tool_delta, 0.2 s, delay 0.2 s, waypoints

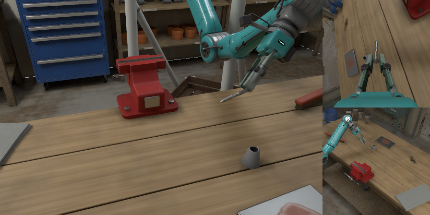R 212 304 603, -56 71 -43, -4 49 87, 16. Camera 441, 0 53 85, 100 0 0

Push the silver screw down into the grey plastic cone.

R500444515490464569496
